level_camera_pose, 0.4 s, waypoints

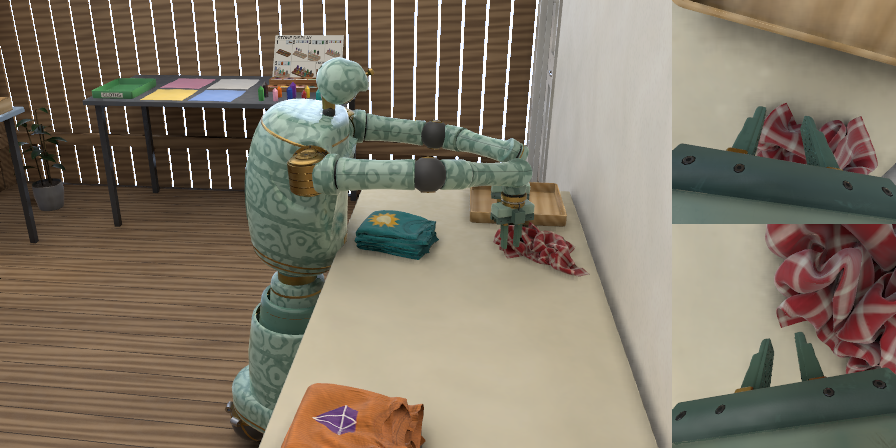R 475 867 1830, 0 100 0, 97 0 25, 27. L 505 869 1996, -2 100 -8, 99 1 -17, 44. Base. Camera 919, -1 40 92, 100 3 0
R619717708500600500597500525027 L626717749498600492599501483044 B500500500

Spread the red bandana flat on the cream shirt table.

R620724710500600500595500532027 L626724747498600492599501484047
